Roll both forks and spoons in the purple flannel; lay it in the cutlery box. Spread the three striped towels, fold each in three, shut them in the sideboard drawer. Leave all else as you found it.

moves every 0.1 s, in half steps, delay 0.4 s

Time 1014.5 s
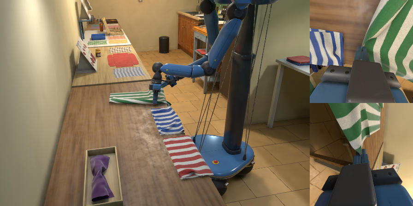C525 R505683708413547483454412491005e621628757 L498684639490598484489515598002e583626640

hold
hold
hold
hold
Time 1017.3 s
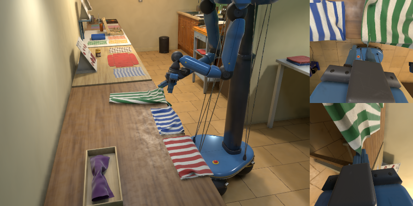C525 R505683708413547483454412491005e621628757 L522666645480598496494503600030e610632637

hold
hold
hold
hold
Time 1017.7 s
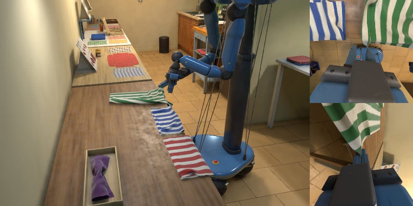C525 R505683708413547483454412491005e621628757 L523666645480598496494503600030e610632637

hold
hold
hold
hold
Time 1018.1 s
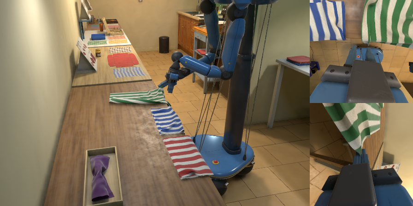C525 R505683708413547483454412491005e621628757 L523666645480598496494503600030e610632637

hold
hold
hold
hold
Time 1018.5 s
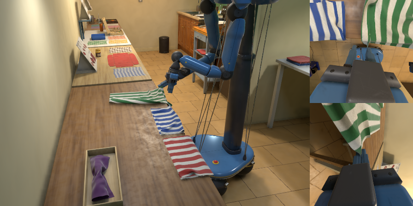C525 R505683708413547483454412491005e621628757 L522666645480598496494503600030e610632637

hold
hold
hold
hold
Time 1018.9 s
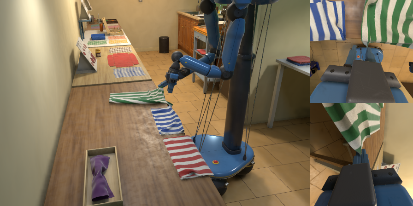C525 R505683708413547483454412491005e621628757 L523666645480598496494503600030e610632637

hold
hold
hold
hold
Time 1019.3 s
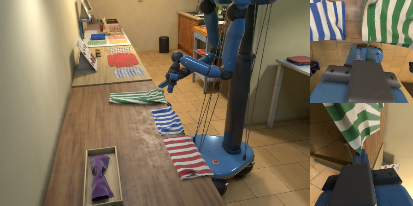C525 R505683708413547483454412491005e621628757 L523666645480598496494503600030e610632637

hold
hold
hold
hold
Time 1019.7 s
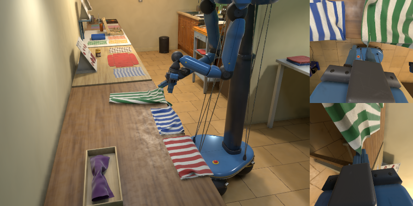C525 R505683708413547483454412491005e621628757 L523666645480598496494503600030e610632637

hold
hold
hold
hold
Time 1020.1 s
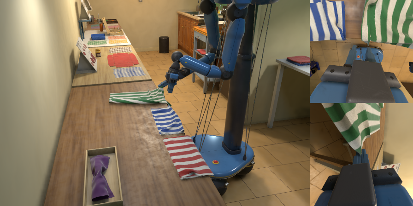C525 R505683708413547483454412491005e621628757 L523666645480598496494503600030e610632637

hold
hold
hold
hold
